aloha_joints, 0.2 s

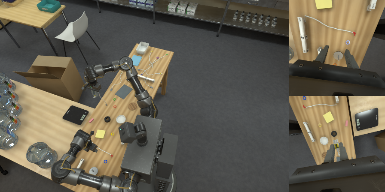R joints 141 37 -131 91 -74 44 -122, 530 -333 371, 2 17 -99, 99 -15 0, 16. L joints 109 8 -103 110 -71 15 89, 445 35 181, -1 -5 -100, -97 24 0, 52. Torso joints 736. Base. Camera -103 389 1563, 17 -55 -82, -97 -25 -4
[1.908, 0.136, -1.803, 1.916, -1.231, 0.257, 1.549, 0.47, 2.458, 0.640, -2.279, 1.595, -1.294, 0.770, -2.136, 0.15, 0.736, 0.000, 0.000, 0.000]

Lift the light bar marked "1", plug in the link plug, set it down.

[1.908, 0.140, -1.803, 1.917, -1.232, 0.256, 1.554, 0.47, 2.454, 0.634, -2.275, 1.593, -1.293, 0.770, -2.130, 0.00, 0.736, 0.000, 0.000, -0.011]
